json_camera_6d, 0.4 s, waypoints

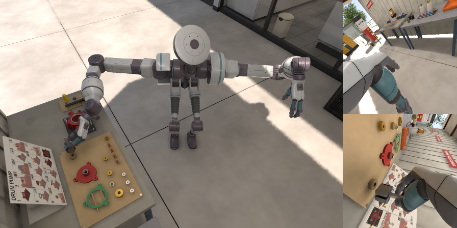R -621 168 1321, -84 55 6, 39 68 -62, 8, tips 22 45 153, 34 73 155, 8 73 154. L 709 -46 1327, 0 66 75, -2 -75 66, 119, tips 21 14 152, 30 -130 154, 6 -130 154. Base. Camera 1230, 0 -66 -75
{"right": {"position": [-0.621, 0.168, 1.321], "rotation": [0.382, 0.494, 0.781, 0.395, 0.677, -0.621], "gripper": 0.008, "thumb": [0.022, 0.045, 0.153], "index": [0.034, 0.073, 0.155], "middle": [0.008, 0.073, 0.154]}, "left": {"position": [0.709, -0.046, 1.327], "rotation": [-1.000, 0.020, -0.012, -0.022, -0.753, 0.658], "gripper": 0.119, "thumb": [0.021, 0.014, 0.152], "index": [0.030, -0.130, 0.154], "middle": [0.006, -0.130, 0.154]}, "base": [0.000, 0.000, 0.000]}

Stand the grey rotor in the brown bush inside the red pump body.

{"right": {"position": [-0.637, 0.041, 1.376], "rotation": [0.405, 0.645, 0.649, -0.084, 0.732, -0.676], "gripper": 0.000, "thumb": [0.024, 0.079, 0.138], "index": [0.030, 0.054, 0.147], "middle": [0.007, 0.057, 0.146]}, "left": {"position": [0.710, -0.047, 1.327], "rotation": [-1.000, 0.019, -0.012, -0.022, -0.752, 0.658], "gripper": 0.119, "thumb": [0.021, 0.014, 0.152], "index": [0.030, -0.130, 0.154], "middle": [0.006, -0.130, 0.154]}, "base": [0.000, 0.000, 0.000]}
